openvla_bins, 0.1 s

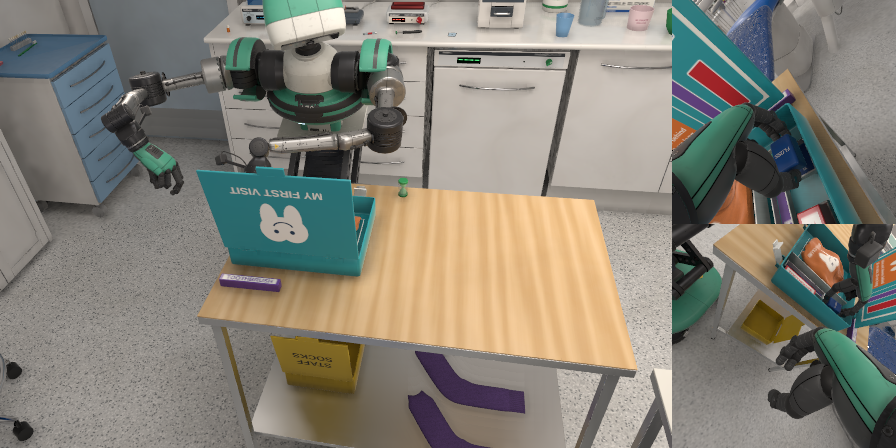R -467 -102 1527, -12 76 64, 96 25 -11, 34, tips 15 23 124, 24 71 125, 7 72 126, -10 40 66, -21 39 60. L -219 29 1432, 5 83 56, 21 -56 80, 42, tips 15 -18 124, 23 -75 125, 6 -75 125, -10 -42 56, -22 -42 51. Base. Camera 1739, -6 -79 -62

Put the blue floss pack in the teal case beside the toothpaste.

128 128 128 128 128 128 90 128 128 128 128 128 128 128 128 128 128 128 128 128 128 128 128 130 130 130 129 128 73 128 128 128 128 128 128 128 128 128 128 128 128 128 128 128 128 128 128
